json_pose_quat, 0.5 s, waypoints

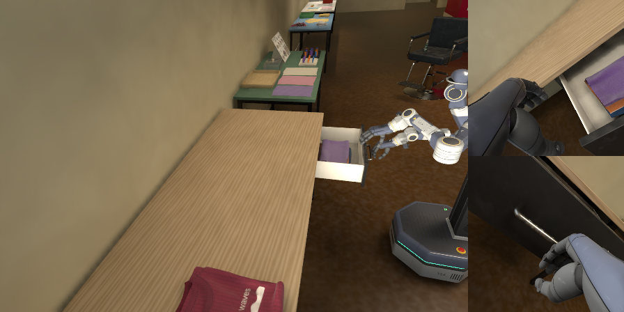R 428 -116 675, 24 0 -97, 97 1 24, 15, tips 15 32 124, 21 62 125, 4 62 125, -12 63 122, -28 65 109. L 522 145 922, 24 -1 -97, -97 0 -24, 75, tips 15 -2 124, 21 -92 126, 4 -92 125, -13 -92 122, -27 -93 108. Base. Camera 732 1693 1801, 30 -79 -54, -95 -31 -9
{"right": {"position": [0.428, -0.116, 0.675], "rotation": [0.086, 0.700, 0.704, 0.088], "gripper": 0.015, "thumb": [0.015, 0.032, 0.124], "index": [0.021, 0.062, 0.125], "middle": [0.004, 0.062, 0.125], "ring": [-0.012, 0.063, 0.122], "little": [-0.028, 0.065, 0.109]}, "left": {"position": [0.522, 0.145, 0.922], "rotation": [0.084, -0.702, 0.702, -0.088], "gripper": 0.075, "thumb": [0.015, -0.002, 0.124], "index": [0.021, -0.092, 0.126], "middle": [0.004, -0.092, 0.125], "ring": [-0.013, -0.092, 0.122], "little": [-0.027, -0.093, 0.108]}, "base": [0.000, 0.000, 0.000]}

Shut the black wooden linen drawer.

{"right": {"position": [0.481, -0.115, 0.676], "rotation": [0.085, 0.699, 0.704, 0.088], "gripper": 0.017, "thumb": [0.015, 0.031, 0.124], "index": [0.022, 0.062, 0.125], "middle": [0.004, 0.064, 0.126]}, "left": {"position": [0.522, 0.146, 0.922], "thumb": [0.015, -0.002, 0.123], "ring": [-0.012, -0.092, 0.121], "little": [-0.027, -0.094, 0.108]}}
